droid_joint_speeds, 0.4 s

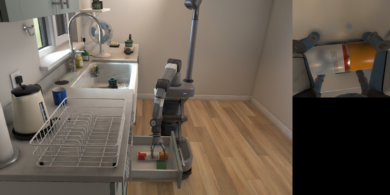R joints 23 101 60 -78 -16 13, 475 -125 34, 44 11 -89, 62 68 39, 101, tips 0 -58 122, 58 0 123, 0 56 123, -58 0 122. Torso joints 175. Camera 1755 -255 1035, -92 2 -40, 1 100 3

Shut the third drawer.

[0.05, -0.41, 0.61, 0.49, -0.05, -0.56, 0.20, 0.000, 0.030, 0.003, -0.019, 0.000, 0.003, 0.000, -0.004, 0.000, 0.025, 0.000, 0.003, 0.000]
